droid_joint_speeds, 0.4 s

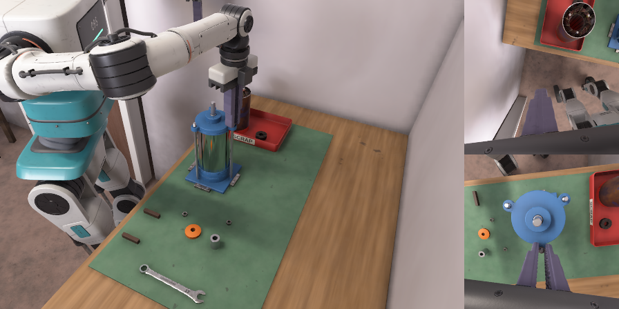R joints 108 29 -102 88 -74 88 -82, 500 -136 226, 0 0 -100, 66 75 0, 12. L joints 128 59 -107 112 -67 98 45, 392 274 302, 0 0 -100, -12 -99 0, 0. Torso joints 385. Base. Camera 471 -867 737, 3 76 -65, 100 -2 2

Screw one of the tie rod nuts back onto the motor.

[0.12, -0.03, -0.17, -0.01, 0.12, -0.10, 2.05, 1.00, 0.00, 0.00, 0.00, 0.00, 0.00, 0.01, 0.00, 1.00, -0.003, 0.000, 0.000, 0.000]
